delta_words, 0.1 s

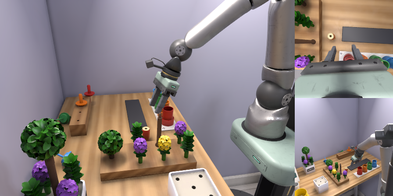R 35 363 690, -36 93 -11, -31 -1 95, 51. Base. Camera 462, 1 43 90, 100 -1 0

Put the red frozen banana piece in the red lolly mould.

R left 14 down 7 near 29 ccw 9
